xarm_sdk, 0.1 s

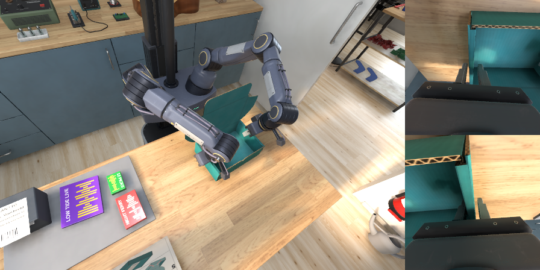R 516 -108 27, -40 -3 -92, 7 -100 1, 24. L 520 121 66, -36 -3 -93, 0 -100 3, 24. Base. Camera 796 -349 714, -45 36 -82, 50 86 10
right.set_servo_cartesian([516.1, -107.5, 26.5, 179.7, 23.5, 3.7])
right.set_gripper_position(184)
left.set_servo_cartesian([520.3, 120.6, 65.5, 178.1, 21.1, -0.4])
left.set_gripper_position(182)
base.move(0.0, 0.0, 0.0)

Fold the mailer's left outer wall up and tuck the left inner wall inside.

right.set_servo_cartesian([527.4, -109.5, 58.5, 180.9, 23.8, 5.1])
left.set_servo_cartesian([538.7, 122.1, 85.8, 173.8, 16.1, -10.3])
left.set_gripper_position(228)
